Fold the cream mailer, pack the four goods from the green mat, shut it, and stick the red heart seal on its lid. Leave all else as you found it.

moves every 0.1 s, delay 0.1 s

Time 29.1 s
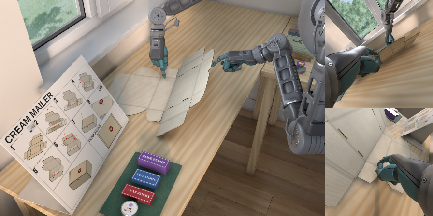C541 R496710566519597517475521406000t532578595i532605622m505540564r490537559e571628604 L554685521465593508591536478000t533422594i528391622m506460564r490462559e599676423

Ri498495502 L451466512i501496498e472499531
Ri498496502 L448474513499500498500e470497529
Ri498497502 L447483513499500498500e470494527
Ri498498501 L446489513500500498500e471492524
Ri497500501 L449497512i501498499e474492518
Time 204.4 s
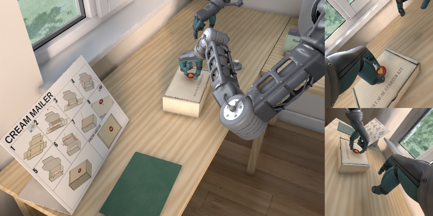C541 R537678576482598489417478448028t515517624i515576625m506544574r490541566e641612637 L524693524501600500575499434019t515476624i515429625m506455563r489457556e550651417

L498507499
L498509499
L498508500
L499506500
hold
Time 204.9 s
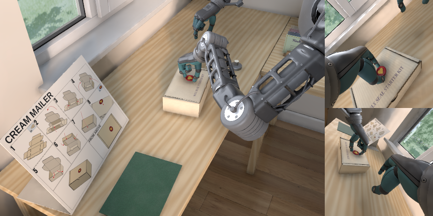C541 R537678576482598489417478448028t515517624i515576625m506544574r490541566e641612637 L523696524501600500575499434019t515476624i515430625m506455563r489457556e551652417

hold
L500500500500500500500
hold
hold
hold
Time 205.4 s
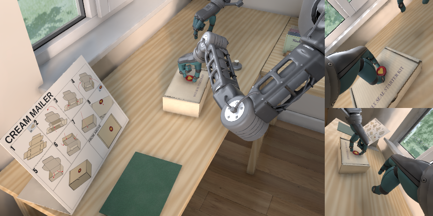C541 R537678576482598489417478448028t515517624i515576625m506544574r490541566e641612637 L523696524500600500575500434019t515476624i515429625m506455563r489457556e551652417

Lt500491498i501508499
Lt500496499i501503499
Lt500501500i500499500
Lt500503500i500497500
Lt500505500i499495500
Li500496500
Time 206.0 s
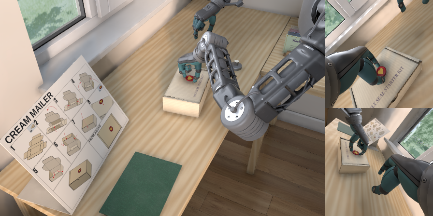C541 R537678576482598489417478448028t515517624i515576625m506544574r490541566e641612637 L523696524501600500575500434022t515479625i515428625m506455563r489457556e551652417

hold
Li500498500
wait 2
Li500498500
L500498500
L500495499499500500500
L503493497497500498500t500501500i500501500m500501503r500501502
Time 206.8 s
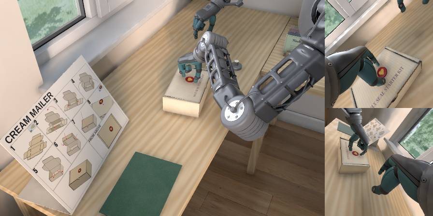C541 R537678576482598489417478448028t515517624i515576625m506544574r490541566e641612637 L523695524501600500575499434028t515482624i515423625m506455563r489457556e551652417

L506492495496500495500m500500506r500501505
L510494492494500493500m500501507
L512496490492500491500i500501501m500500506r501501506
L510501492493500493500m500500505r501501505
L505506495496500496500
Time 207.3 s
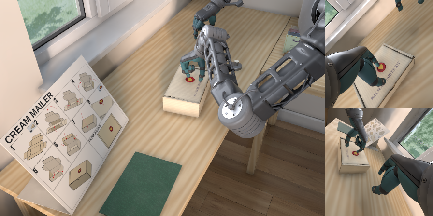C541 R537678576482598489417478448028t515517624i515576625m506544574r490541566e641612637 L528693520511599490574485435027t515483624i515424625m506457571r490459563e549651418

L502509498m500500502r500501502
L501510499
L502513499i500499500
L503516498i500497500
L504516497i500495501
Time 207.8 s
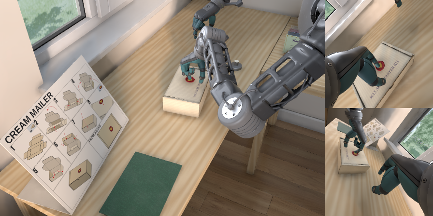C541 R537678576482598489417478448028t515517624i515576625m506544574r490541566e641612637 L527695520512599490574484435025t515483624i515430624m506457574r490460566e550651418

Li500492501
L506515496i500490502
Li500489502
Li500487503
Li500486503
L506514496t500502500i500482503
L506506495t501514500i501467500
L505495494t501519500i502458497
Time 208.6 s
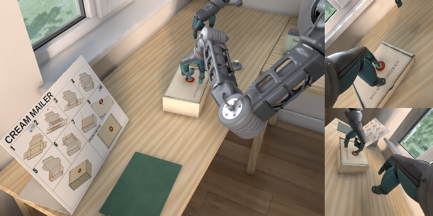C541 R537678576482598489417478448028t515517624i515576625m506544574r490541566e641612637 L527695520511599490574485435025t515483624i516430624m506457574r490460566e550651418

L500478489t500516500i502458494
L492461481i502472492e489482487
L486456468i499506502
L482464455i498516505
L481472448i497517505
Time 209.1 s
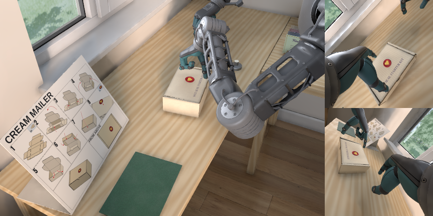C541 R537678576482598489417478448028t515517624i515576625m506544574r490541566e641611637 L525680509513598488574482435064t515502625i517391622m506456574r490460566e547643407

L480475447i499509502
L486484463
L494494484
hold
hold
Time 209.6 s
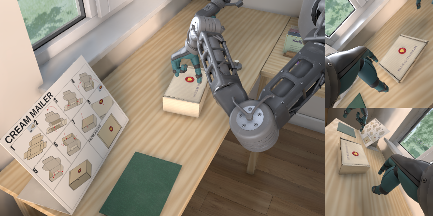C541 R537678576482598489417478448028t515517624i515576625m506544574r490541566e641612637 L518671491513598488574482435057t515502625i515404625m506456574r490460566e551637393

hold
hold
hold
L500501500
hold
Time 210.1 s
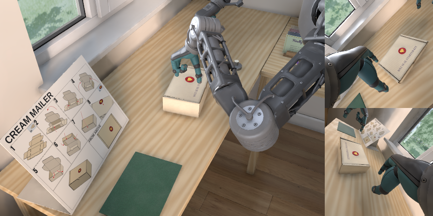C541 R537678576482598489417478448028t515517624i515576625m506544574r490541566e641612637 L518671491513598488574482435057t515502625i515404625m506456574r490460566e550637394

hold
hold
hold
hold
hold
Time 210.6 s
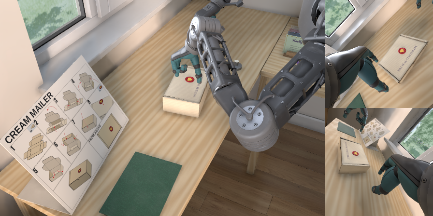C541 R537678576482598489417478448028t515517624i515576625m506544574r490541566e641612637 L518671491513598488574482435057t515502625i515404625m506456574r490460566e551637393

hold
hold
hold
hold
hold
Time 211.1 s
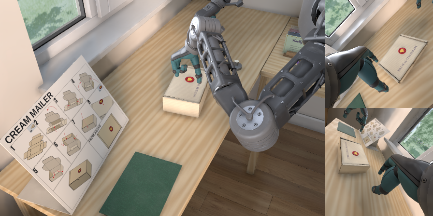C541 R537678576482598489417478448028t515517624i515576625m506544574r490541566e641612637 L518671491513598488574482435057t515502625i515404625m506456574r490460566e551637393

done
